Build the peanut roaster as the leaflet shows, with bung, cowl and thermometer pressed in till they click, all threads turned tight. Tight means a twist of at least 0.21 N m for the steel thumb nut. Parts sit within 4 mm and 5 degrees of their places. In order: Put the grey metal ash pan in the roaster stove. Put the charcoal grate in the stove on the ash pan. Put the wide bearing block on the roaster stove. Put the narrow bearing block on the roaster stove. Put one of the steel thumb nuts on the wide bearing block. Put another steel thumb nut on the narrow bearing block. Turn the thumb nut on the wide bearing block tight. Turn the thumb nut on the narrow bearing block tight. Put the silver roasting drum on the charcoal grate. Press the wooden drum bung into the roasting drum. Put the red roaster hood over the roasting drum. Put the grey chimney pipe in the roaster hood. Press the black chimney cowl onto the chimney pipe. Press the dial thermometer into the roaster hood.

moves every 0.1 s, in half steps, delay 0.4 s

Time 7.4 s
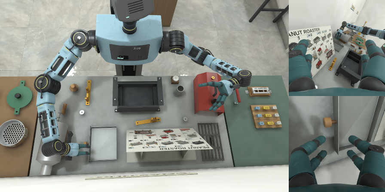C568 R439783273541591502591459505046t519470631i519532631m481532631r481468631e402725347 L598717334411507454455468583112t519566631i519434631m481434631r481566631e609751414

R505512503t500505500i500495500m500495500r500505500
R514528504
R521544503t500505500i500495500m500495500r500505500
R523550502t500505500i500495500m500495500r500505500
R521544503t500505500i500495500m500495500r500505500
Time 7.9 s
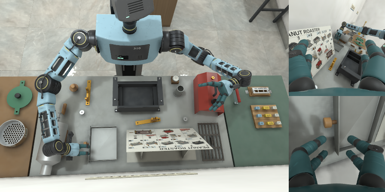C568 R439783273541591502591459505042t519471631i519529631m481529631r481471631e402725347 L598717334411507454455468583112t519566631i519434631m481434631r481566631e609751414

R515532503498500501500t500505500i500495500m500495500r500505500
R508518504t500505500i500495500m500495500r500505500
Rt500505500i500495500m500495500r500505500
Rt500505500i500495500m500495500r500505500
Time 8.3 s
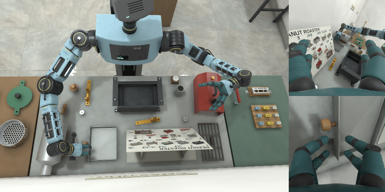C568 R443791273541591502591459505030t519478631i519523631m481523631r481477631e405728346 L598717334411507454455468583112t519566631i519434631m481434631r481566631e609751414

R498498501500500500500t500505500i500495500m500495500r500505500
Rt500505500i500495500m500495500r500505500
Rt500505500i500495500m500495500r500505500
Rt500505500i500495500m500495500r500505500
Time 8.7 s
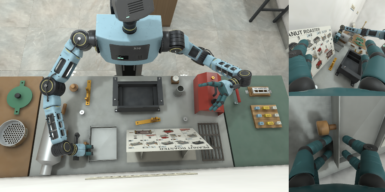C568 R445794273540591502591460505018t519484631i519518631m481518631r481482631e405729346 L598717334411507454455468583112t519566631i519434631m481434631r481566631e609751414

Rt500505500i500495500m500495500r500505500
Rt500501500i500500499m500500499r500505500
Rt500502499i500498499m500498499r500501499
Rt500509496i500486494m500486494r500512495
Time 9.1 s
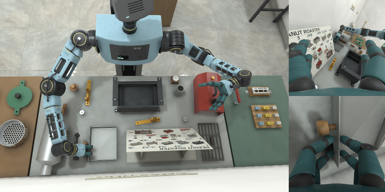C568 R445794273540591502591460505007t519490631i519512631m481512631r481488631e406729346 L598717334411507454455468583112t519566631i519434631m481434631r481566631e609751414

Rt500517492i500474487m500474487r500522488
Rt500521488i500467480m500467480r500529481
Ri500469481m500469481
R500488503
R500478503r500527483
R498466501
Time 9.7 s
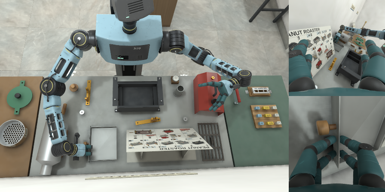C568 R444794273540592502591460505001t519493631i519510631m481510631r481493630e406729346 L598717334411507454455468583112t519566631i519434631m481434631r481566631e609751414

R498462501
R500464503
R498472504
hold
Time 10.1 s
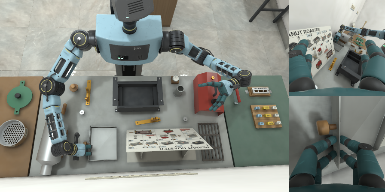C568 R444792273540592502592460505001t519493630i519510631m481510631r481493630e405728346 L598717334411507454455468583112t519566631i519434631m481434631r481566631e609751414

R498492501
hold
hold
hold
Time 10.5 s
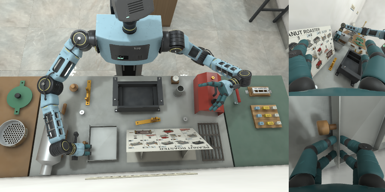C568 R444787273540592502592460505001t519493630i519510631m481510631r481493630e403727346 L598717334411507454455468583112t519566631i519434631m481434631r481566631e609751414

hold
R498492504e503490497 L498492504e500492500
R498482504e503480497 L500482503e500482500
R498468504502500499500e503468497 L500470503e502470499
R500456503i500469480m500469480e503460497 L500458503e502460499
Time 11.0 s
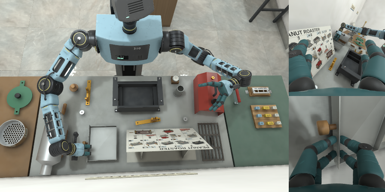C568 R444787273540592502592460505001t519493630i519510631m481510631r481493630e404727346 L598717334411507454455468583112t519566631i519434631m481434631r481566631e609751414

R500444503e503452497 L497446503e503452497
R500436503e502446499 L497438503e505446496
R500438503e502446499 L498442504e503446497
R500444503e503448497 L500446503e502448499
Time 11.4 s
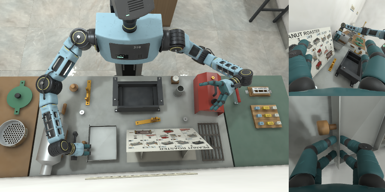C568 R444782273540592502592460505001t519493630i519510631m481510631r481493630e403722346 L599712334411507454455468583112t519566631i519434631m481434631r481566631e609746414

R500448503e503450497 L500450503e500450497
R498448501e503452497 L498448501e500450497
R498448501e503452497 L497450503e500450497
R498448504e503452497 L498448504e502450499
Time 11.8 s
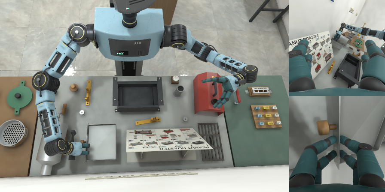C568 R444772273540592502592460505001t519493630i519510631m481510631r481493630e403713346 L598702334411507454455468583112t519566631i519434631m481434631r481566631e610737414

R498450504e503452497 L498452504e500450500
R498448504e503450497 L500450503e502450499
R500450503e503452497 L500452503e499450498
R500448503e503450497 L500450503e500450497
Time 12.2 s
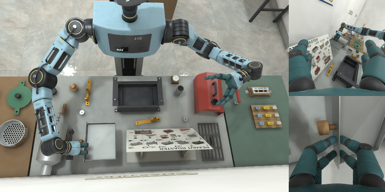C568 R444763273540592502592460505001t519493630i519510631m481510631r481493630e403704346 L598693334411507454455468583112t519566631i519434631m481434631r481566631e610728413

R500448503e503452497 L498450504e500450500
R498448501e503452497 L497450503e502450499
R497450503e503454497 L497452503e502452499
R498452504e503454497 L498452504e500452497
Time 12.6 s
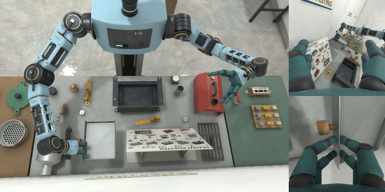C568 R444755273540592502592460505001t519493630i519510631m481510631r481493630e403695346 L599684334411507454455468583112t519566631i519434631m481434631r481566631e610720413

R498452504e504454499 L500452503e499452498
R500450503e504450499 L500450503e499450498
R500452503e506450498 L500454503e500450500
R500460503e506456498 L498462504e497454503
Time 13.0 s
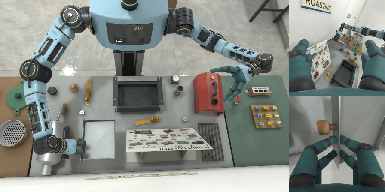C568 R444746273540592502592460505001t519493630i519510631m481510631r481493630e403687346 L598676334411507454455468583112t519566631i519434631m481434631r481566631e610711413

R500474503e506470498 L498476504e497468503
Rt500518490i500468479r500526484
hold
hold
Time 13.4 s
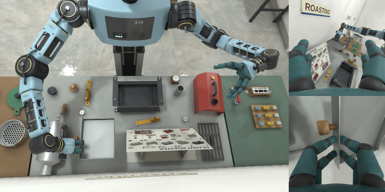C568 R444738273540592502592460505001t519493630i519510631m481510631r481493630e403678346 L599668334411507454455468583112t519566631i519434631m481434631r481566631e610703414

hold
hold
hold
B498504496
B495512487
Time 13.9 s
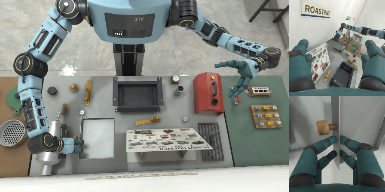C568 R445737273540592502592460505001t519493630i519510631m481510631r481493630e404676346 L598667334411507454455468583112t519566631i519434631m481434631r481566631e609701414

L501498504 B491523475
R505492506 B487533464
B484543455
B482550448
B480555442
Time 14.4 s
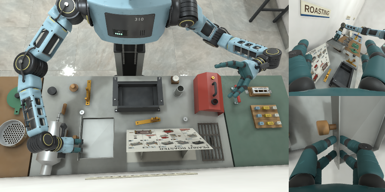C568 R443738277540591501591460501001t519493630i519510631m481510631r481493630e405676352 L598666332410507458458468585112t519566631i519434631m481434631r481566631e614701412

B479559438
B479561435
B479561435
B479558438
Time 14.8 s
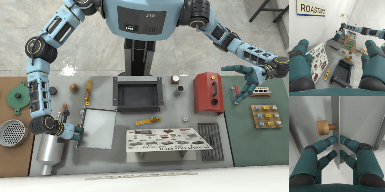C568 R443737293540592495591460490001t519493630i519510631m481510631r481493630e417676374 L605667328405507469469468589112t519566631i519434631m481434631r481566631e631701403

B481554443
B483548450
B485540458
B488530467
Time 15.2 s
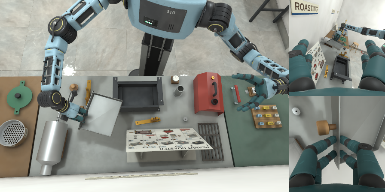C568 R445737315538592488587460473001t519493630i519510631m481510631r481493630e435676400 L611667318401507488487468594112t519566631i519434631m481434631r481566631e651701387

B492520477
B496510489
hold
hold
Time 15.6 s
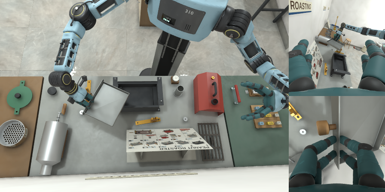C568 R451737331536592483583460460001t519493630i519510631m481510631r481493630e451676415 L615667310400507502500467595112t519566631i519434631m481434631r481566631e663701374

Rm500468479
hold
hold
hold
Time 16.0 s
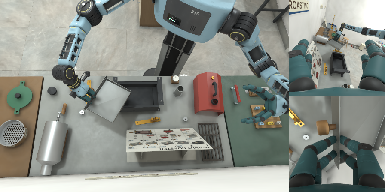C568 R451737334536592482581460458001t519493630i519510631m481510631r481493630e453676418 L615667309400507505503468595112t519566631i519434631m481434631r481566631e665701373

hold
hold
R509504508500504497500
R523512515499510496500
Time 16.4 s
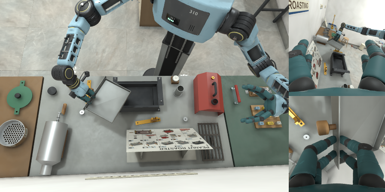C568 R451737334535592482581460458001t519493630i519510631m481510631r481493630e453676418 L615667309400507505503468595112t519566631i519434631m481434631r481566631e665701373

R550526529498522494500
R573538544495534491500
R595548562494544489500
R608552577494550487500
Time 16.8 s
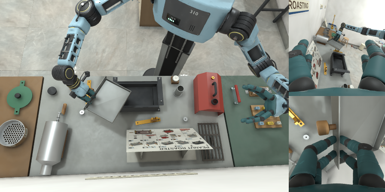C568 R452737334536592481581460457001t519493630i519510631m481510631r481493630e452677419 L615667309400507505503468595112t519566631i519434631m481434631r481566631e665701373

R613550593493554485500
R612546605490554485500
R604540617489554486500
R594534627489554486500
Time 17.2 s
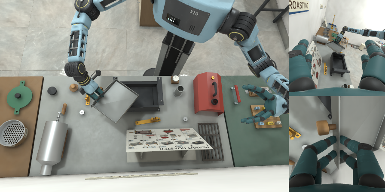C568 R465745342533590471569456442001t519493630i519510631m481510631r481493630e449681435 L615667309400507505503468595112t519566631i519434631m481434631r481566631e665701373

R582528637487554487500
R572526643487554487500
R560524645487548490500
R548526647488542492500t500518491i500468478r500525485
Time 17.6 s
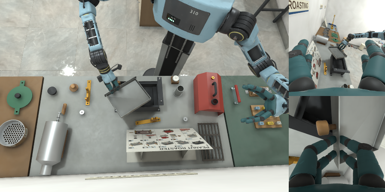C568 R483753359526586456543449426001t519493630i519510631m481510631r481493630e448679455 L615667309400507505503468595112t519566631i519434631m481434631r481566631e665701372

R536530647491530495500
R526536647493520495500
R516546642
R510560634497504497500
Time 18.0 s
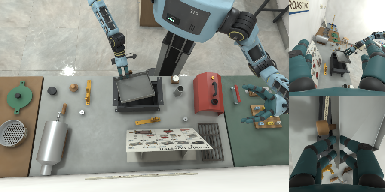C568 R494758384514581443515442420001t519493631i519510631m481510631r481493630e450673471 L615667309400507505503468595112t519566631i519434631m481434631r481566631e665701372

R506580617
R505596594e519550510
R504604559
R505602525
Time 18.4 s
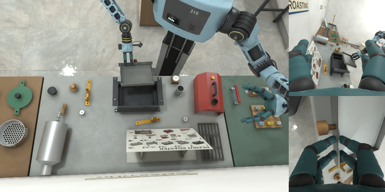C568 R498766410508579439505439421001t519493631i519510631m481510631r481493630e452668477 L615667309400507505503468595112t519566631i519434631m481434631r481566631e665701372

R506584498
R506562482
R503534479
R502516483
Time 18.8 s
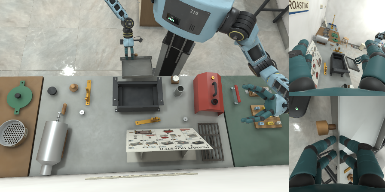C568 R499783424508578438504438422001t519492631i519509631m481510631r481493630e456679479 L615667309400507505503468595112t519566631i519434631m481434631r481566631e665701372

R500504490
hold
hold
hold
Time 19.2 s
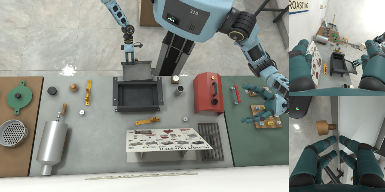C568 R500794422508579439504438421001t519492631i519509631m481510631r481493630e459687477 L615667309400507505503468595112t519566631i519434631m481434631r481566631e665701372

hold
hold
hold
R502498499
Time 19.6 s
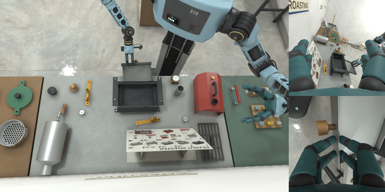C568 R500794421508579439504439421001t519492631i519509631m481510631r481493630e460687477 L615667309400507505503468595112t519566631i519434631m481434631r481566631e665701372

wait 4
R500500497
R501502494500500500500
R500504490
R498504491
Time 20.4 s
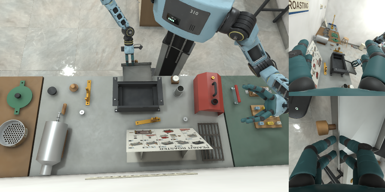C568 R500794420508579439504439421001t519492631i519509631m481510631r481493630e460687477 L615667309400507505503468595112t519566631i519434631m481434631r481566631e665701372

R495504491
R494506492
R494506492
R495506491
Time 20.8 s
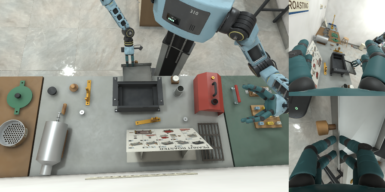C568 R500795419508579440504439421001t519492631i519509631m481510631r481493630e460688477 L615667309400507505503468595112t519566631i519434631m481434631r481566631e665701372

R495500491501502502500
R496494493503502503500
R499488493504500505500
R499486493507500505500
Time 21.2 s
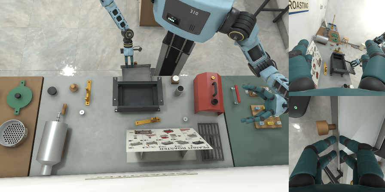C568 R499796417508579440504439421001t519492631i519509631m481510631r481493630e460689476 L615667309400507505503468595112t519566631i519434631m481434631r481566631e665701372

R499486493507500505500
R502488493507500502500
R503488495506502501500
R504488492504502499500
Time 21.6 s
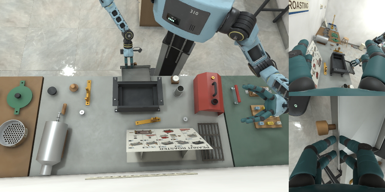C568 R498795416506581442506442419001t519492631i519509631m481510631r481493630e459689475 L615667309400507505503468595112t519566631i519434631m481434631r481566631e665701372

R503488495504502499500
R505488493504502499500
R505488493504502499500
R505490493504502499500
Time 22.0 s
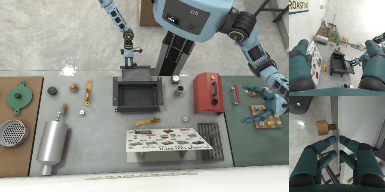C568 R499793415504584446506446416001t519492631i519509631m481510631r481493630e458688474 L615667309400507505503468595112t519566631i519434631m481434631r481566631e665701372

R505492493504502499500
R505492493
R505490493502502499500
R505490493503502500500
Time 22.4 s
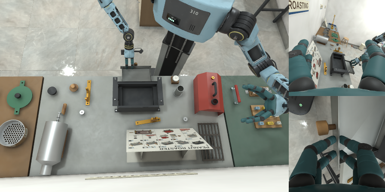C568 R499792413504586449505449414001t519492631i519509631m481510631r481493630e457688473 L615667309400507505503468595112t519566631i519434631m481434631r481566631e665701372

R502492493503502500500
hold
hold
R501498502499500498500
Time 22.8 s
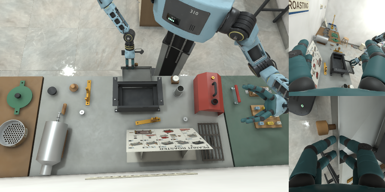C568 R500790412503588452504452413001t519492631i519509631m481510631r481493630e457688472 L615667309400507505503468595112t519566631i519434631m481434631r481566631e665701372

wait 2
R501496494502500499500
R500492484504500499500
R501488470507500499500
R502484462510500500500
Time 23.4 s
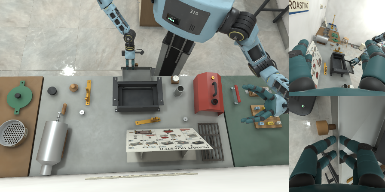C568 R500790411503588452503452412001t519492631i519509631m481510631r481493630e457688472 L615667309400507505503468595112t519566631i519434631m481434631r481566631e665701372

R503482453510500500500
R502482449510500500500
R502488446507500499500
R502492449
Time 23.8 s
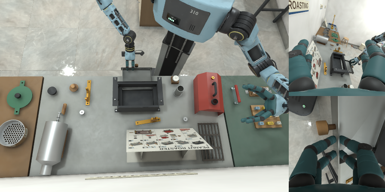C568 R500789408503590456503456410001t519492631i519509631m481510631r481493630e456689469 L615667309400507505503468595112t519566631i519434631m481434631r481566631e665701372

R503496453m500468478r500524486
R501498457
R502498465
R501498470
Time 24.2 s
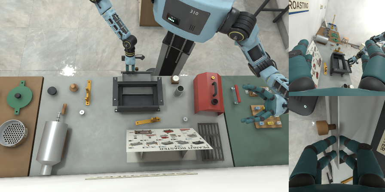C568 R501787399503592462503462408001t519492631i519509631m481510631r481493630e456692463 L615667309400507505503468595112t519566631i519434631m481434631r481566631e665701372

R502496480
R501496486
hold
hold
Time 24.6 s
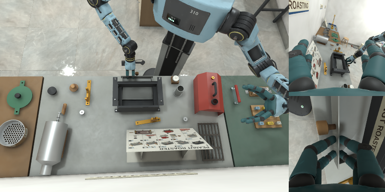C568 R501787391503592462503462408001t519492631i519509631m481509631r481493630e457694459 L615667309400507505503468595112t519566631i519434631m481434631r481566631e665701372

hold
hold
hold
hold
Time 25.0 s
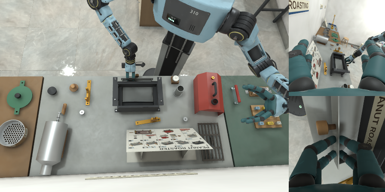C568 R502786389503592462503462408001t519492631i519509631m481509631r481493630e457695458 L615667309400507505503468595112t519566631i519434631m481434631r481566631e665701372

R498500504
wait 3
R500498503500500500500t500514493i500475485m500475485r500519490
Rt500505498i500491496m500491496r500507497
R501498502t500499500i500501500m500501500r500499500
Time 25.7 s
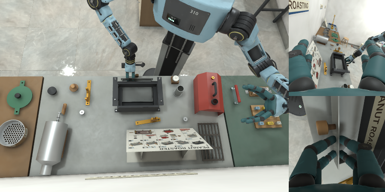C568 R501787389503592462503462408001t519492631i519509631m481509631r481493630e457695458 L615667309400507505503468595112t519566631i519434631m481434631r481566631e665701372

Rt500497500i500503500m500503500r500497500
Rt500495500i500505500m500505500r500495500
Rt500494500i500505500m500505500r500494500
R500500503i500503500m500503500
Rt500498500i500501500m500501500
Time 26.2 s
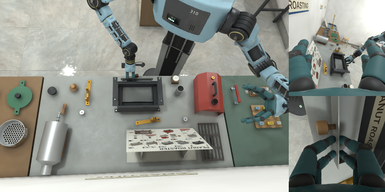C568 R501787389503593462503462407004t519491631i519511631m481511631r481491631e457695458 L615667309400507505503468595112t519566631i519434631m481434631r481566631e665701372

R500498503
R499490506491500502500
R499480511481500502500
R499478524467500501500
